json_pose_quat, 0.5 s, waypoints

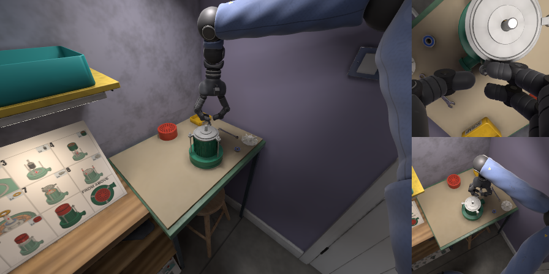R 750 -130 174, -12 5 -99, 4 100 4, 12, tips 0 -18 159, 15 17 160, -15 16 160. Base. Head -8 36. Camera 143 -18 534, 79 -12 -60, -15 -99 0
{"arm": {"position": [0.750, -0.130, 0.174], "rotation": [0.060, -0.019, -0.998, -0.023], "gripper": 0.012, "thumb": [0.000, -0.018, 0.159], "index": [0.015, 0.017, 0.160], "middle": [-0.015, 0.016, 0.160]}, "base": [0.000, 0.000, 0.000], "head": [-0.147, 0.632]}

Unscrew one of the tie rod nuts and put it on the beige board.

{"arm": {"position": [0.750, -0.130, 0.169], "rotation": [0.069, -0.455, -0.888, 0.007], "index": [0.015, 0.016, 0.160]}, "head": [-0.145, 0.632]}
